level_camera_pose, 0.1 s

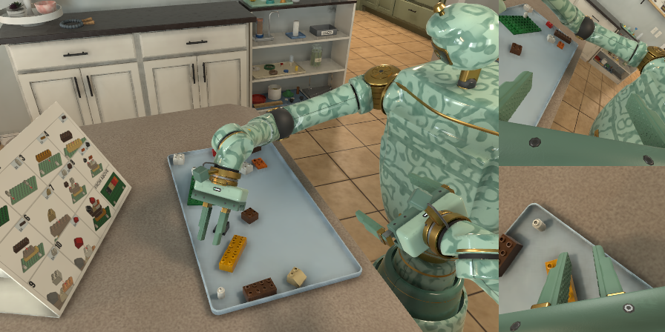R -87 631 642, -24 80 -55, -92 -1 39, 27. L 251 461 566, -32 26 91, 83 -40 40, 110. Base. Camera 707, 0 57 82, 100 0 0
R478658410476580445408499539027 L563615391468526591583460540110 B500500500

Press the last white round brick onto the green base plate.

R481660398474579445409499542027
